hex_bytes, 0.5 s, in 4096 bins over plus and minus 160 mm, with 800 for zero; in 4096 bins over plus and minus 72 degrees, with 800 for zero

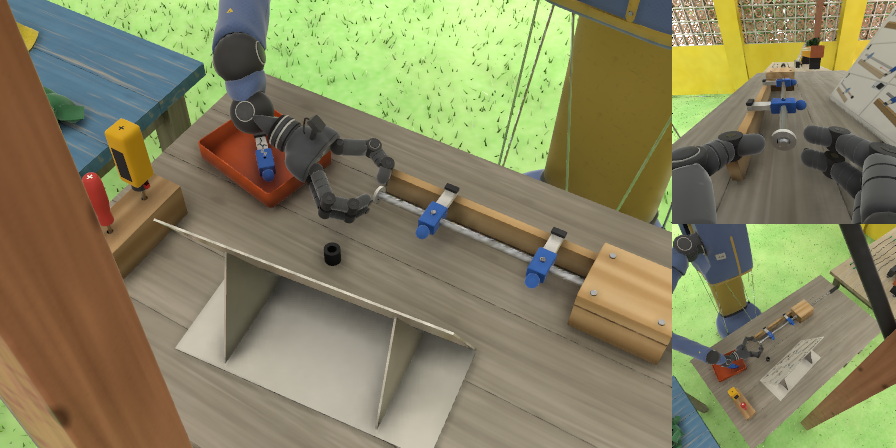R 31 987 903, 81 28 -51, -55 9 -83, 42, tips 0 -33 159, 15 32 160, -15 31 160. Camera 1043, -3 76 65, 100 4 0

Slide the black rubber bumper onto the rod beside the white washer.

8E17EC6AC800800800B86800800800800800800800800800
